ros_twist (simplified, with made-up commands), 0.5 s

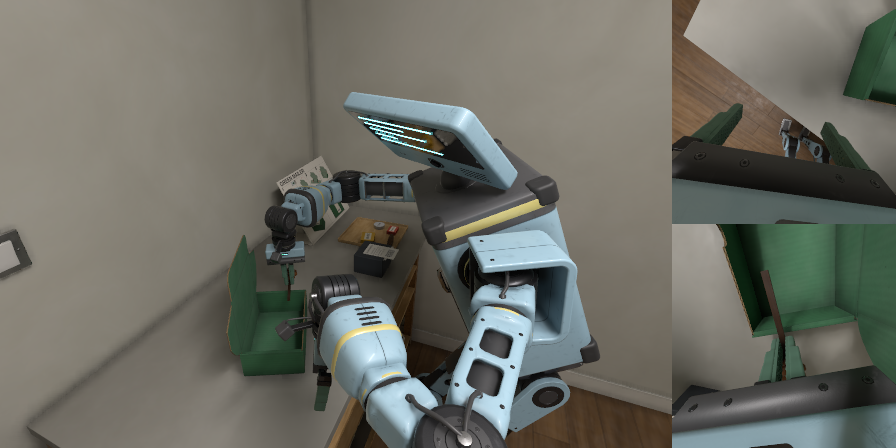R 541 -107 112, -3 -1 -100, 98 17 -3, 7. L 392 290 158, 16 2 -99, 10 -99 0, 110. Base. Camera 304 798 754, 9 -89 -44, -100 -9 -2

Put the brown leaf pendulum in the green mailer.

right_twist: {linear: {x: -0.037, y: 0.208, z: -0.006}, angular: {x: 0.00, y: 0.02, z: 0.16}}
right_gripper: {position: 0.000}
left_twist: {linear: {x: 0.000, y: 0.000, z: 0.000}, angular: {x: 0.00, y: 0.00, z: 0.00}}
left_gripper: {position: 0.110}
cmd_vel: {linear: {x: 0.000, y: 0.000}, angular: {z: 0.000}}
